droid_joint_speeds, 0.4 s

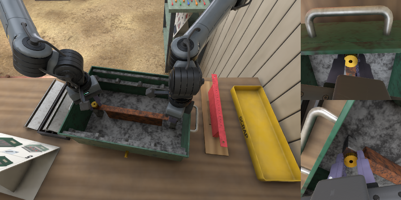R joints 6 39 -43 97 -64 -55 -110, 291 -225 131, 0 0 -100, -61 79 0, 24. L joints -10 0 -33 91 37 -82 69, 316 84 131, 0 0 -100, 95 -30 0, 24. Torso joints 763. Base. Camera 558 24 640, -51 -6 -86, -9 100 -1

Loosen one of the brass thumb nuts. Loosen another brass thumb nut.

[0.30, 0.13, -0.44, 0.00, 0.06, 0.18, -1.38, 0.59, 0.01, -0.25, 0.10, -0.13, 0.76, 0.14, 0.77, 0.64, 0.001, 0.000, 0.000, 0.000]
